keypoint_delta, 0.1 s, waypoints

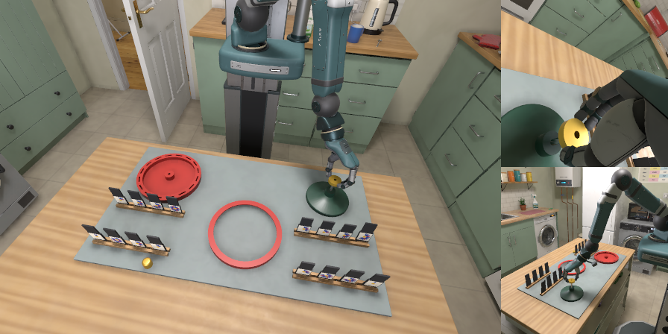R 295 564 503, -7 99 -10, 64 -3 -77, 33, tips 15 19 124, 21 67 125, 4 66 125. Base. Camera 1479, 3 72 69, 100 -5 0

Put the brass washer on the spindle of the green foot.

R500502500509499489491500511t501512498i500493498m500496499 B500500500
